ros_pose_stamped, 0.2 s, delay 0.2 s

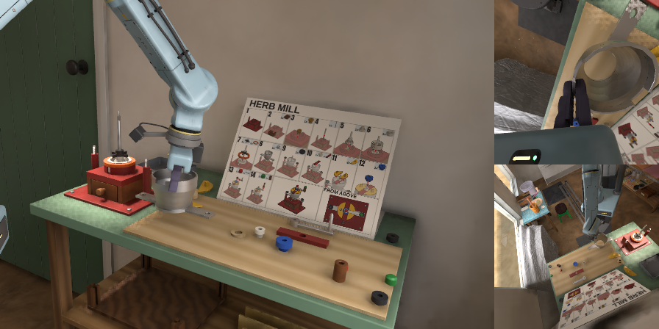R 506 155 130, -17 2 -98, 15 99 0, 5. Base. Camera 409 -626 429, 29 91 -30, 96 -28 7
pose: {position: {x: 0.5060, y: 0.1550, z: 0.1296}, orientation: {x: -0.075, y: -0.993, z: -0.005, w: 0.087}}
gripper: {position: 0.0046}
base: {forward: 0.0000, left: 0.0000, turn_left: 0.000}

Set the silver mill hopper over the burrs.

pose: {position: {x: 0.4712, y: 0.2135, z: 0.1989}, orientation: {x: -0.075, y: -0.993, z: -0.007, w: 0.087}}
gripper: {position: 0.0000}
base: {forward: -0.0001, left: -0.0002, turn_left: 0.000}
